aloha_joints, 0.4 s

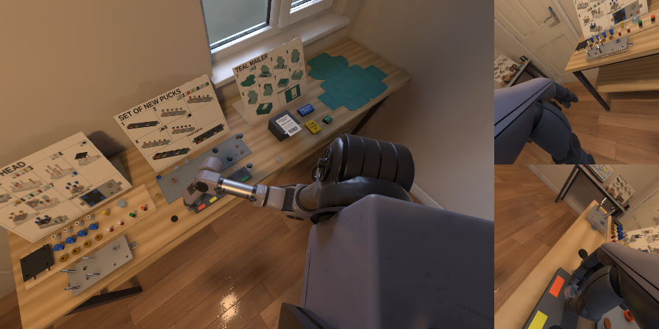R joints -1 7 97 34 -69 -54, 443 -237 28, 5 -4 -100, 64 76 0, 18, tips 15 29 125, 22 62 125, 5 63 125, -12 43 56, -28 40 51. L joints -29 19 141 8 -74 16, 321 309 187, 0 0 -100, -100 0 0, 96, tips 15 12 123, 26 -105 124, 5 -106 125, -16 -106 122, -40 -102 103. Torso joints 612. Base. Camera 176 -61 865, 11 -43 -89, -97 -25 0
[-0.501, 0.339, 2.455, 0.143, -1.289, 0.272, 1.00, 0.015, 0.012, 0.123, 0.026, -0.105, 0.124, 0.005, -0.106, 0.125, -0.016, -0.106, 0.122, -0.040, -0.102, 0.103, -0.021, 0.119, 1.687, 0.590, -1.204, -0.945, 0.19, 0.015, 0.029, 0.125, 0.022, 0.062, 0.125, 0.005, 0.063, 0.125, -0.012, 0.043, 0.056, -0.028, 0.040, 0.051, 0.612, 0.000, 0.000, 0.000]

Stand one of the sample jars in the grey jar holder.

[-0.501, 0.339, 2.456, 0.143, -1.290, 0.272, 1.00, 0.015, 0.012, 0.123, 0.026, -0.105, 0.124, 0.005, -0.106, 0.125, -0.016, -0.106, 0.122, -0.040, -0.102, 0.103, 0.016, 0.145, 1.645, 0.646, -1.247, -0.919, 0.22, 0.014, 0.028, 0.125, 0.022, 0.063, 0.125, 0.005, 0.064, 0.125, -0.012, 0.043, 0.056, -0.028, 0.039, 0.052, 0.612, 0.000, 0.000, 0.000]
